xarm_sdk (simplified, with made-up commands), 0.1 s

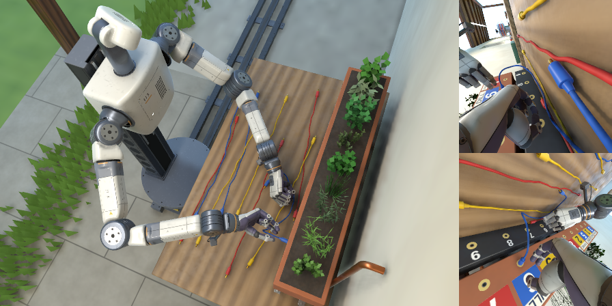R 707 -291 170, 98 -9 -16, -1 84 -54, 27, tips 15 26 124, 24 68 125, 6 69 126, -10 41 66, -21 39 59. L 723 -113 39, 88 -9 -47, 11 99 0, 0, tips 17 -39 106, 19 -51 108, 7 -43 68, -10 -41 61, -22 -40 55. Base. Camera 799 -553 1422, -26 35 -90, 91 40 -10
right.set_servo_cartesian([706.9, -291.4, 170.2, -106.4, 55.5, -109.1])
right.set_gripper_position(241)
right.move_thumb(14.9, 25.9, 124.2)
right.move_index(23.6, 67.7, 125.4)
right.move_middle(6.2, 68.6, 125.6)
right.move_ring(-9.6, 40.6, 65.8)
right.move_little(-21.2, 39.0, 59.4)
left.set_servo_cartesian([722.9, -112.5, 38.9, 179.8, 62.1, 173.7])
left.set_gripper_position(0)
left.move_thumb(17.2, -39.1, 106.2)
left.move_index(19.2, -50.8, 108.0)
left.move_middle(6.9, -43.5, 68.5)
left.move_ring(-9.7, -41.4, 60.7)
left.move_little(-21.6, -40.1, 55.4)
base.move(0.0, 0.0, 0.0)

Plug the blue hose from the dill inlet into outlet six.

right.set_servo_cartesian([706.6, -291.1, 170.4, -106.5, 55.6, -109.3])
right.set_gripper_position(238)
right.move_thumb(14.9, 24.0, 124.7)
right.move_index(23.7, 69.8, 126.1)
right.move_middle(6.5, 65.5, 124.2)
right.move_ring(-9.6, 40.6, 65.9)
right.move_little(-20.7, 38.9, 59.0)
left.set_servo_cartesian([722.5, -112.4, 39.0, 179.8, 62.1, 173.7])
left.move_thumb(17.9, -41.1, 105.4)
left.move_index(19.3, -49.8, 106.2)
left.move_middle(6.8, -43.4, 69.0)
left.move_ring(-9.8, -40.7, 61.2)
left.move_little(-21.3, -40.2, 55.3)
base.move(0.0, 0.1, 0.0)
